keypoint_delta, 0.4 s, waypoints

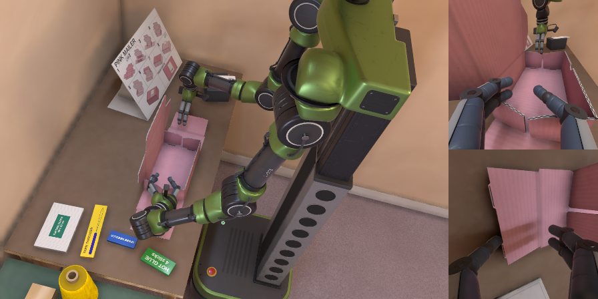R 20 1338 1188, -8 92 -39, -20 -40 -90, 77, tips 0 -45 146, 12 49 147, -12 49 147. L -43 1286 825, -11 23 97, 98 18 7, 33, tips 0 25 146, 12 -25 147, -12 -25 147. Base. Camera 1372, 11 79 61, 99 -14 0

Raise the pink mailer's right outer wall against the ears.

R510505445501514508491468457t500475498i500509500m500509500 L502510501503497501495495500t500502500i500500500m500499501
